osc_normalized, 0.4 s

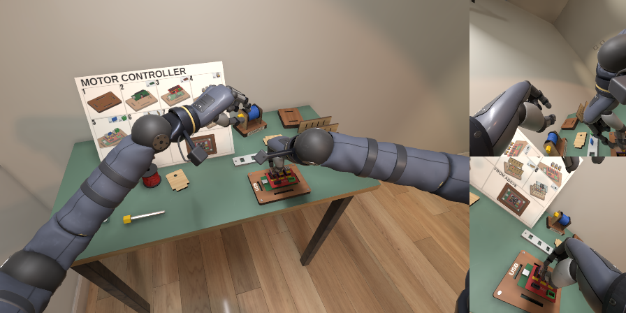R 526 -230 71, 8 0 -100, 100 2 8, 2, tips 15 35 124, 16 58 125, 7 45 63, -10 42 56, -22 41 51. L 563 -145 242, 35 -68 -65, -29 57 -76, 5, tips 15 -32 124, 15 -62 126, 6 -44 74, -10 -40 66, -21 -39 60. Base. Head -14 46. Camera 129 -19 558, 68 -16 -71, -23 -97 0

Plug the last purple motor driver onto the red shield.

[0.003, -0.001, -0.043, 0.000, -0.001, -0.024, 0.99, 0.000, 0.000, 0.000, 0.000, 0.000, 0.000, 0.000, 0.000, 0.000, 0.000, 0.000, 0.000, 0.000, 0.000, 0.000, 0.000, 0.000, 0.000, 0.000, 0.000, 0.000, 0.89, 0.000, 0.000, 0.000, 0.000, 0.000, 0.000, 0.000, 0.000, 0.000, 0.000, 0.000, 0.000, 0.000, 0.000, 0.000, 0.000, 0.000, 0.000, 0.000, 0.000]
